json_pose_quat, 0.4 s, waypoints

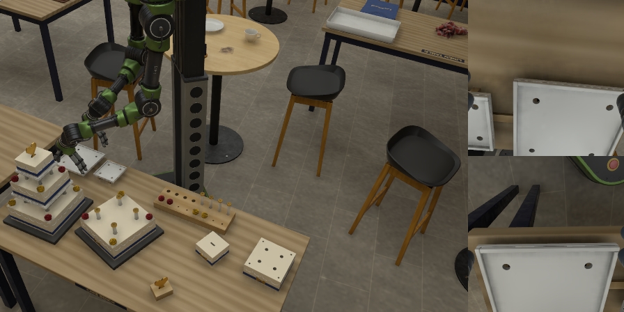R 383 -20 792, 5 5 -100, -76 66 -1, 126, tips 0 -74 145, 12 73 147, -12 73 146. L 505 166 812, -5 -4 -100, 71 -70 0, 126, tips 0 74 146, 12 -73 147, -12 -73 147. Base. Camera 448 1854 2293, -31 -68 -66, -93 36 7
{"right": {"position": [0.383, -0.020, 0.792], "rotation": [0.035, -0.415, 0.909, 0.012], "gripper": 0.126, "thumb": [0.000, -0.074, 0.145], "index": [0.012, 0.073, 0.147], "middle": [-0.012, 0.073, 0.146]}, "left": {"position": [0.505, 0.166, 0.812], "rotation": [0.009, 0.923, 0.385, -0.029], "gripper": 0.126, "thumb": [0.000, 0.074, 0.146], "index": [0.012, -0.073, 0.147], "middle": [-0.012, -0.073, 0.147]}, "base": [0.000, 0.000, 0.000]}

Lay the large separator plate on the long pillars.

{"right": {"index": [0.012, 0.072, 0.147]}, "left": {"position": [0.539, 0.132, 0.792], "rotation": [0.014, 0.938, 0.346, -0.034], "thumb": [0.000, 0.073, 0.146], "middle": [-0.012, -0.072, 0.147]}, "base": [0.000, 0.000, -0.001]}
